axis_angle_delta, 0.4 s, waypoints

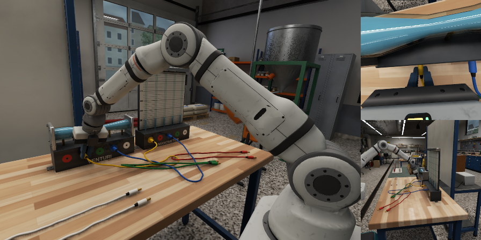R 773 132 905, 35 6 -93, -20 -97 -14, 12. Camera 92 450 1237, 57 -78 -25, -80 -60 6

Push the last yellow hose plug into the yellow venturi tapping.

position: 0.0 0.0 0.0; rotation: -0.22 -0.95 0.21 0.3; gripper: 2.6
